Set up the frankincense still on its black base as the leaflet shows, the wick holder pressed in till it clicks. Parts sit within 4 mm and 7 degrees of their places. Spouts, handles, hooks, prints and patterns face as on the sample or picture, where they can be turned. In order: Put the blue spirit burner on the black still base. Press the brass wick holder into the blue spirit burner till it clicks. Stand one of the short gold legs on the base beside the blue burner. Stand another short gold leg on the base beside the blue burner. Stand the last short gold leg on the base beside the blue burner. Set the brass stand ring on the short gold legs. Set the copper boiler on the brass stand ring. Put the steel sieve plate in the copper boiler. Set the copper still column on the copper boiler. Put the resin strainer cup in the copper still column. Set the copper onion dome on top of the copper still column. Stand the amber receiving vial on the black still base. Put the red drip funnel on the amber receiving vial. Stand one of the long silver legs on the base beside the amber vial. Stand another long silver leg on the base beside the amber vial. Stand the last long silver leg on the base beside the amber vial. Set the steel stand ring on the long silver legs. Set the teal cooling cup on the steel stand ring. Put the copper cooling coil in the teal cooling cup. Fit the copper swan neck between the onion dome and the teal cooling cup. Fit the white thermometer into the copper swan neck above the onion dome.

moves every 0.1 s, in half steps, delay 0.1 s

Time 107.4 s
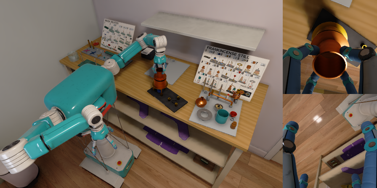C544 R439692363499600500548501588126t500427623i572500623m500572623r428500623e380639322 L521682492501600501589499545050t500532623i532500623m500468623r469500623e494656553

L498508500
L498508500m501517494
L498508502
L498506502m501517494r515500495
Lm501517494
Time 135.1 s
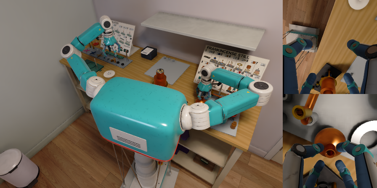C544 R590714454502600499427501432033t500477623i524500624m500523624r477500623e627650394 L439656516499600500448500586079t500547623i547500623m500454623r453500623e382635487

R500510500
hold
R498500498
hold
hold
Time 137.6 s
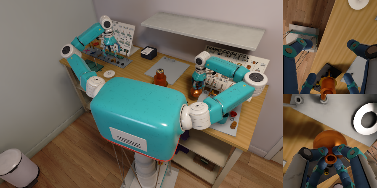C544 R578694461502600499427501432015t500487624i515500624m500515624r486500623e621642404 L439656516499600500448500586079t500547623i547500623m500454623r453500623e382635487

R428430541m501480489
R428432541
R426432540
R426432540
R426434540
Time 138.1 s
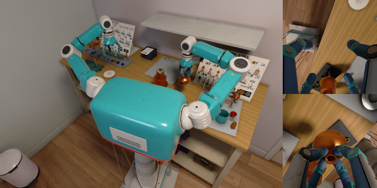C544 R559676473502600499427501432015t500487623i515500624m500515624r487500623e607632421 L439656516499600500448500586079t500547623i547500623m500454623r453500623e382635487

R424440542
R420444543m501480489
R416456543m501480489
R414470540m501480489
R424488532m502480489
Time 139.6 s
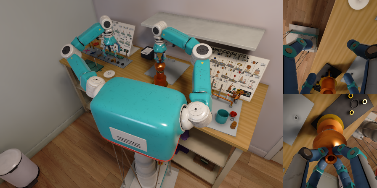C544 R522661492501600499427501432015t500487623i515500624m500515624r487500622e568623440 L439656516499600500448500586079t500547623i547500623m500454623r453500623e382635487

R498512498i480501489m502480489r514501492
R498514498i480501489m502480489r514501492
R500512498t501512494i480501489m502480489r514501492
R500508498t501512494i480501489m503480489r514501492
Rt501512494i480501489m503480489r514501492
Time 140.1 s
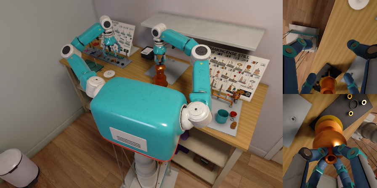C544 R522665492503600497427500432015t500487623i515500624m500515624r487500622e567625440 L439656516499600500448500586079t500547623i547500623m500454623r453500623e382635487

Rt501512494i480501489m503480489r514501492
Ri480501489m503480489r514501492
Ri480501489m503480489r514501492
Rt501512494i480501489m503480489r514501493
R498500500t501512494i480501489m503480489r514501493
R498502500500500502500t501512494i480501489m503480489r514501493
R500506500t501512494i480501489m503480489r514501492
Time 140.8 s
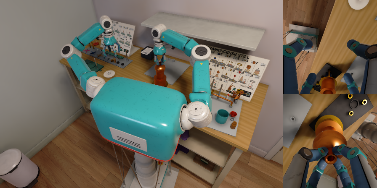C544 R522666492503600497427500432015t500487624i515500624m500515624r486500623e567626440 L439656516499600500448500586079t500547623i547500623m500454623r453500623e382635487

R500508498t501512494i480501489m503480489r514501492
R498508498t501512494i480501489m503480489r514501492
R498508498i480501489m503480488r514501492
R498508498t501512494i480501490m503480489r514501493
Rt501512494i480501489m503480489r514501493
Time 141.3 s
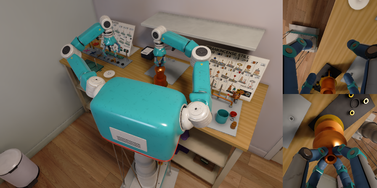C544 R522669492502600497427499432015t500487624i515500624m500515624r486500623e568627441 L439656516499600500448500586079t500547623i547500623m500454623r453500623e382635487

R500498498t501512493i480501489m503480489r514501492
Rt501512493i480501489m503480489r514501492
Rt501512493i480501489m503480489r514501492
Rt501509496i486501493m502486493r510501495
Rt500503499i496500498m501496498r503500499
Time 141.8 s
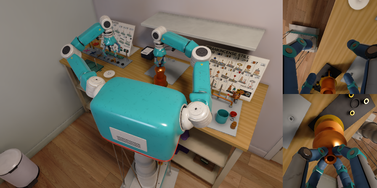C544 R522669492502600497427499432015t500486623i515500624m500515624r486500623e568628441 L439656516499600500448500586079t500547623i547500623m500454623r453500623e382635487

Rt500499500i501500500m500501500r499500500
Rt500498500i502500500m500502500r498500500
Rt500497500i503500500m500503500r497500500
Rt500495500i504500500m500504500r496500500
R498494498t500491499i508500499m500508499r491500500
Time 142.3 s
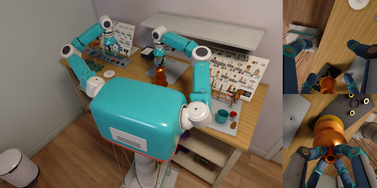C544 R522669492502600497427499432021t500483624i518500624m500518624r484500623e568628441 L439656516499600500448500586079t500547623i547500623m500454623r453500623e382635487

R498482498t500493499i506500499m500506499r493500500
R501468496
R510454489500496500500t500499500
R522448479500492500500
R541454460502490500500e551462472
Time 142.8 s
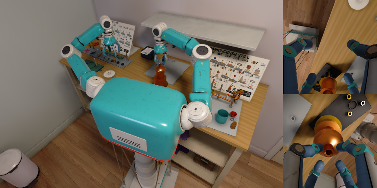C544 R523662491502600497428499431035t500476623i524500623m500524623r476500623e568625440 L439656516499600500448500586079t500547623i547500623m500454623r453500623e382635487

R560468443500488500500e580466461
R572488431500488500500
R575508427500488500500
R573522429500486500500
R571532429498486502500
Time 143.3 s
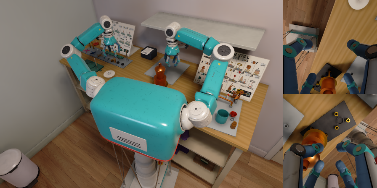C544 R541658474502600498436500423035t500476623i524500623m500524623r476500623e589619430 L439656516499600500448500586079t500547623i547500623m500454623r453500623e382634487

R571536429498486502500
R572538431500486500500
R570538433500486500500
R570538433500488500500
R570538433500488500500
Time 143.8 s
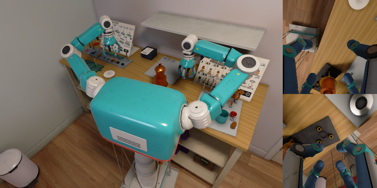C544 R560669456502600498447499415035t500476623i524500623m500524623r476500623e612626413 L439656516499600500448500586079t500547623i547500623m500454623r453500623e382634487

R570538431500486500500
R572538433500486500500
R572538435500486500500
R570540433500486500500
R570540435500486500500
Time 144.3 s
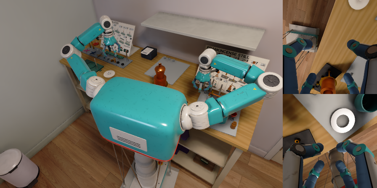C544 R580681437502600499458500409035t500476623i524500623m500524623r476500623e626633387 L439656516499600500448500586079t500547623i547500623m500454623r453500623e382634487

R571540437500488500500
R571540437500488500500
R571542437500486500500
R571544437500486500500
R573546441502486500500
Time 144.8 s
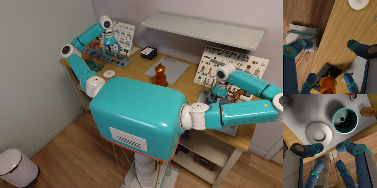C544 R600693419501600499470499405035t500476623i524500623m500524623r476500623e629634357 L439656516499600500448500586079t500547623i547500623m500454623r453500623e382634487

R572548443502486500500
R572552447500486500500
R569554453500488500500
R561552464500492498500
R549546476502496498500
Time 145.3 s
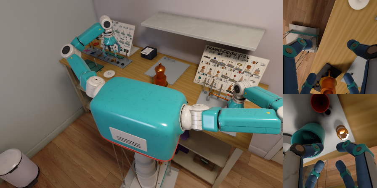C544 R619708405501600499482499402035t500476623i524500623m500524623r476500623e622630338 L439656516499600500448500586079t500547623i547500623m500454623r453500623e382634487

R533534485
R519522493500498500500
R509510497
hold
hold
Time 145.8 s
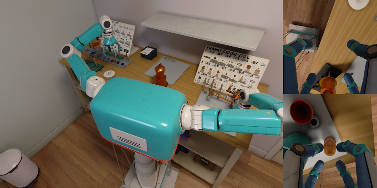C544 R626715402501600499484500401035t500476623i524500623m500524623r476500623e622630337 L439656516499600500448500586079t500547623i547500623m500454623r453500623e382634487

R498498500
R498504500
R498512500498502500500
R498518498
R498520498500500500500
R498514498
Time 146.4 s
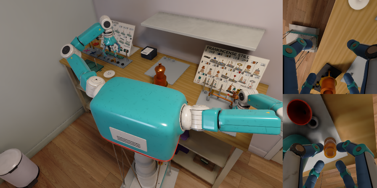C544 R625718402501600498483499401035t500476623i524500623m500524623r476500623e623632338 L439656516499600500448500586079t500547623i547500623m500454623r453500623e382634487

R498508500
hold
R500500498
hold
hold
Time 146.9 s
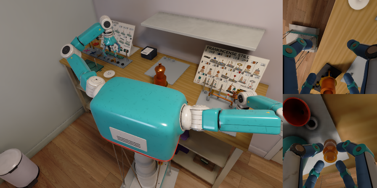C544 R625720402501600499483499401035t500476623i524500623m500524623r476500623e623632339 L439656516499600500448500586079t500547623i547500623m500454623r453500623e382634487

Rt500504500i495500500m500496500r504500500
Rt500505500m500495500r505500500
Rt500505500i495500500m500495500
Rt500505500i494500500m500495500r505500500
Rt500505500i494500500m500495500r505500500
Rt500505500i494500500m500495500r505500500
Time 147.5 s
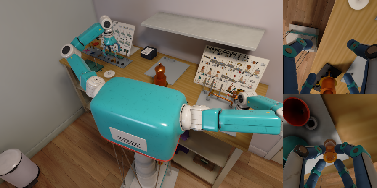C544 R625720402501600499483499401025t500482623i519500623m500519623r481500623e623632339 L439656516499600500448500586079t500547623i547500623m500454623r453500623e382634487

Rt500505500i494500500m500495500r505500500
Rt500502499i496500498m500497498r503500498
Rt500505497i491500495m500492496r508500496
Rt500508495i487500492m500487493r513500493
R500496500t500509495i486500492m500486493r514500493
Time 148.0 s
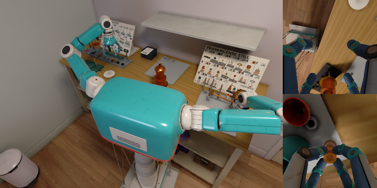C544 R625720402501600499483499401019t500485623i516500624m500517623r484500623e623632339 L439656516499600500448500586079t500547623i547500623m500454623r453500623e382634487

R500484500i487500493
R498468500
R492448501
R485428504
R470422507
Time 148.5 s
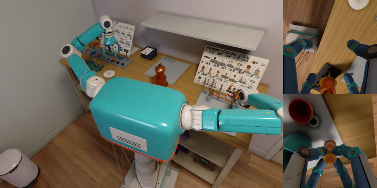C544 R625714402501600499483499401017t500485623i515500623m500516623r484500623e622630337 L439656516499600500448500586079t500547623i547500623m500454623r453500623e382634487

R455428513
R441442523
R431456535
R425472548
R421486558
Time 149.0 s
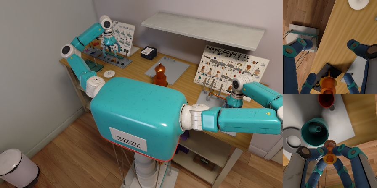C544 R612697408501600499483499401017t500485623i515500623m500516623r484500623e622629338 L439656516499600500448500586079t500547623i547500623m500454623r453500623e382634487

R421498562e536538601
R422506564e528536614
R422510564e519538619
R422512564e506536623
R422512564
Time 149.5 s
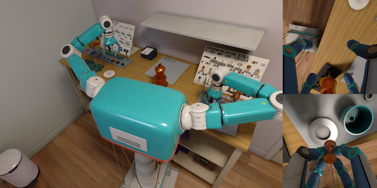C544 R591697425502600499483500401017t500485623i515500623m500516623r484500623e630639366 L439656516499600500448500586079t500547623i547500623m500454623r453500623e382634487

R420514564
R421516562
R423516560
R421520560
R421522560
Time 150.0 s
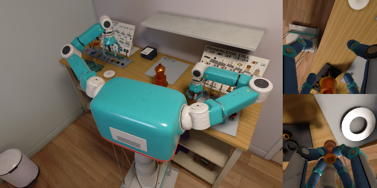C544 R569702443501600499483500402017t500485623i515500623m500516623r484500623e625648399 L439656516499600500448500586079t500547623i547500623m500454623r453500623e382635487

R423528558
R428532553
R440532541
R454530531
R470522519
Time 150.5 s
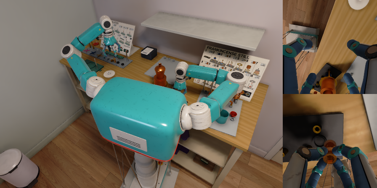C544 R550711459502600500483500402017t500485623i515500623m500516623r484500623e610655421 L439656516499600500448500586079t500547623i547500623m500454623r453500623e382635487

R482516511
hold
R498500500
hold
hold
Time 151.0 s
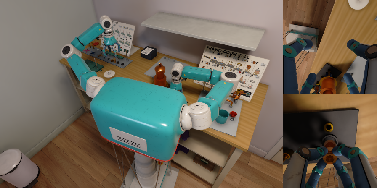C544 R545715462501600500483500402017t500485623i515500623m500516623r484500623e606658425 L439656516499600500448500586079t500547623i547500623m500454623r453500623e382635487

R500498500
R500500500502500502500
R500504500
R500506498
R500508498
R498510498
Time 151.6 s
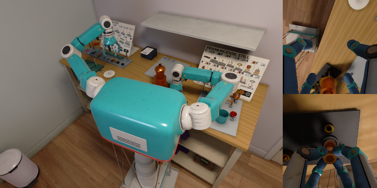C544 R546717462500600501483501402017t500485623i515500623m500516623r484500623e607659425 L439656516499600500448500586079t500547623i547500623m500454623r453500623e382635487

R498510498
R500510500i488500494m499487493
R500508500
R500504498
hold
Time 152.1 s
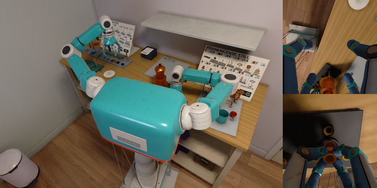C544 R546720463500600501483501402017t500485623i515500623m500516623r484500623e606661425 L439656516499600500448500586079t500547623i547500623m500454623r453500623e382635487

hold
Rt500507496i489500495m499489495r512500494
Rt500503499i495500498m500495498r506500498
Rt500499500i501500500m500501500r499500500
Rt500498500i502500500m500502500r498500500
Rt500497500i503500500m500503500r497500500
R498496500t500496500i504500500m500504500r496500500
R498484500t500491500i510500500m500509500r491500500
R502470498t500486500i515500500m500514500r486500500
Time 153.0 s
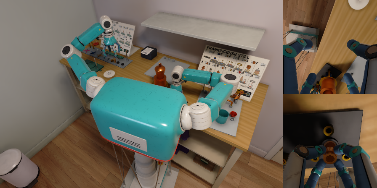C544 R546719462500600500483500402025t500481623i519500623m500520623r481500623e607661425 L439656516499600500448500586079t500547623i547500623m500454623r453500623e382635487

R513456494500502500500t500488500
R526446490498504500500t500492500
R549446484500506500500r496500500e534460465
R573454478500506500500
R588468470500508500500
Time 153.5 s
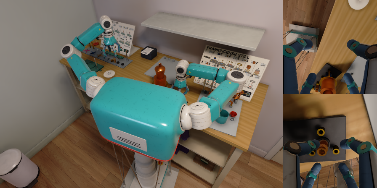C544 R554707460500600500479500402052t500468623i532500623m500532623r468500623e611654420 L439656516499600500448500586079t500547623i547500623m500454623r453500623e382634487

R595482465498508500500
R597492466498508500500
R597496466500508500500
R595500465500506500500
R597502466498506498500
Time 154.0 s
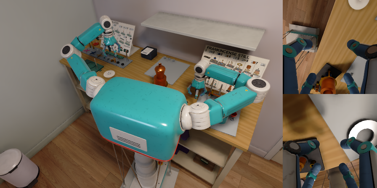C544 R580704451500600500472500404052t500467623i533500623m500533623r467500623e625649398 L439656516499600500448500586079t500547623i547500623m500454623r453500623e382634487

R597506464498508498500
R595506463500508500500
R595504463500508500500
R595504463500508498500
R596508461500508498500
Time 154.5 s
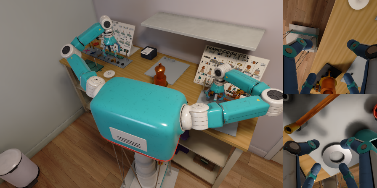C544 R607706440500600499465499406052t500467623i533500623m500533623r467500623e631646376 L439656516499600500448500586079t500547623i547500623m500454623r453500623e382634487

R592512459498508500500
R580520457498506500500
R567530452500506498500
R548536453500506498500
R534538457500504500500
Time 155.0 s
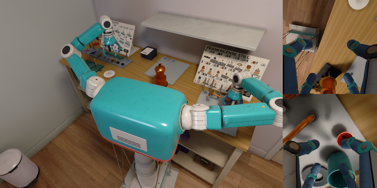C544 R629712428501600498459498409052t500467623i533500623m500533623r467500623e631644360 L439656516499600500448500586079t500547623i547500623m500454623r453500623e382634487

R522532467500502500500
R512522480
R504510490
hold
hold
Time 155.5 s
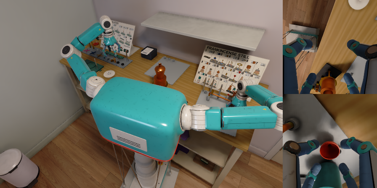C544 R633719422501600498458498409052t500467623i533500623m500533623r467500623e630644355 L439656516499600500448500586079t500547623i547500623m500454623r453500623e382634487

hold
hold
R498498500
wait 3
R498504500502500500500
R498510498
R498514498502500500500
R498516498
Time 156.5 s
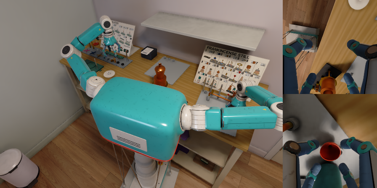C544 R632721422501600499458499409052t500467623i533500623m500533623r467500623e630644355 L439656516499600500448500586079t500547623i547500623m500454623r453500623e382634487

R500512498e501502506
R500508500e501500508
R500502500
hold
hold
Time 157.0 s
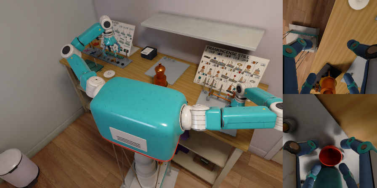C544 R632724422501600499458499409052t500467623i533500623m500533623r467500623e630645355 L439656516499600500448500586079t500547623i547500623m500454623r453500623e382635487

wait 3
Rt500508500i491500500m500492500r508500500
Rt500512500i488500500m500489500r512500500
Rt500512500i488500500m500489500r512500500
Rt500512500i487500500m500488500r512500500
Rt500501499i497500499m500497499r503500499
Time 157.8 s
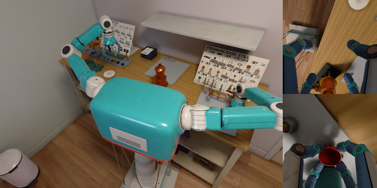C544 R632724422501600499458499409036t500477624i525500624m500525624r475500624e630645355 L439656516499600500448500586079t500547623i547500623m500454623r453500623e382635487

Rt500504497i492500496m500492496r508500496
Rt500508495i487500493m500487493r513500493
Rt500510495i486500493m500486494r514500493
R498490500t500509496m500487495r513500494
R498476500
